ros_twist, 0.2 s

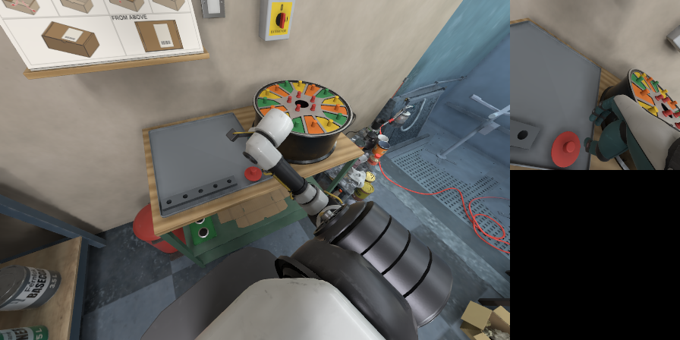R 410 -346 913, 1 0 -100, 89 -45 0, 30, tips 15 24 124, 24 70 125, 7 69 125, -10 40 66, -21 39 59. Base. Head -40 49. Camera 93 -54 1371, 44 -42 -80, -63 -77 5

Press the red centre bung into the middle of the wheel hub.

twist: {linear: {x: -0.064, y: 0.055, z: -0.112}, angular: {x: -0.01, y: 0.01, z: -0.35}}
gripper: {position: 0.031}
thumb: {thumb_x: 0.000, thumb_y: 0.000, thumb_z: 0.000}
index: {index_x: 0.000, index_y: 0.000, index_z: 0.000}
middle: {middle_x: 0.000, middle_y: 0.000, middle_z: 0.000}
ring: {ring_x: 0.000, ring_y: 0.000, ring_z: 0.000}
little: {little_x: 0.000, little_y: 0.000, little_z: 0.000}
cmd_vel: {linear: {x: 0.000, y: 0.000}, angular: {z: 0.00}}
head: {pan: 0.00, tilt: 0.00}
